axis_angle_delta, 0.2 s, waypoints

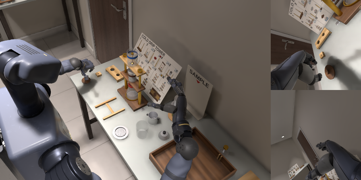R 469 -98 570, -24 97 -6, 87 24 43, 96, tips 15 -12 123, 21 106 124, 4 106 125, -13 107 122, -28 104 102. L 432 640 98, -8 43 -90, -98 -18 0, 21, tips 15 -22 124, 16 -72 125, 6 -44 74, -10 -40 66, -22 -39 59. Base. Camera 70 -591 1251, 35 59 -73, 86 -51 0

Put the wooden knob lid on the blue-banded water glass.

right position: 0.0 0.0 0.0
left position: -1.0 1.9 -2.8; rotation: 0.66 -0.21 0.72 0.4; gripper: 2.1; thumb: 0.0 -0.1 0.0; index: -0.1 0.1 0.0; middle: 0.0 0.0 0.0; ring: 0.0 0.0 0.0; little: 0.0 0.0 0.0
base: 0.0 0.0 0.0
